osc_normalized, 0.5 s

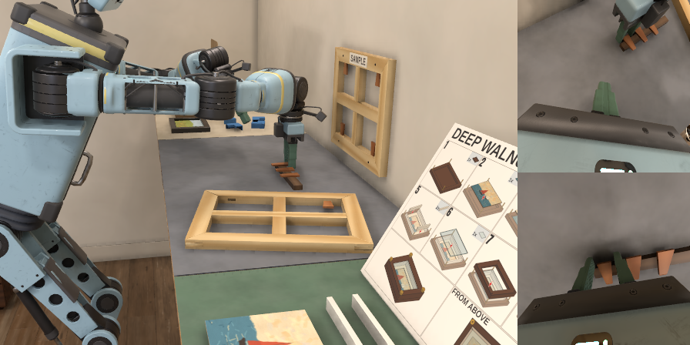R 626 -37 22, 0 1 -100, 1 -100 -1, 36. L 528 127 114, 40 -42 -82, -72 -70 0, 0. Base. Camera 254 -1457 459, 19 93 -30, 98 -19 1

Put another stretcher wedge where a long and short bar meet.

[0.001, 0.003, 0.001, 0.000, 0.000, 0.000, 0.79, 0.000, 0.000, 0.000, 0.000, 0.000, 0.000, 1.00, 0.000, 0.000, 0.000]
